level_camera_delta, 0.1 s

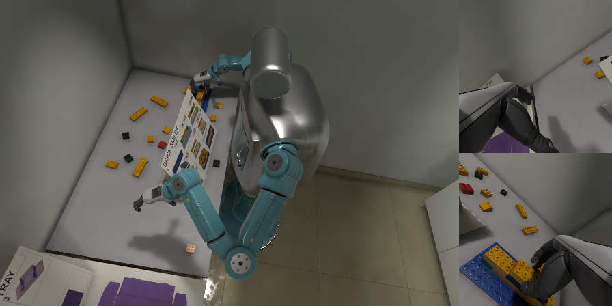R -31 1148 1143, -2 100 -1, -99 -1 13, 40, tips 15 19 124, 21 74 126, 4 74 125. L -148 989 418, 0 100 0, 99 -1 12, 96, tips 15 12 123, 21 -106 124, 4 -106 125. Base. Camera 1232, 9 83 55, 99 -11 0

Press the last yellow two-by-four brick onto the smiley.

R522495496500500500512t500494500i500506500m500506500 L500500500 B500500500
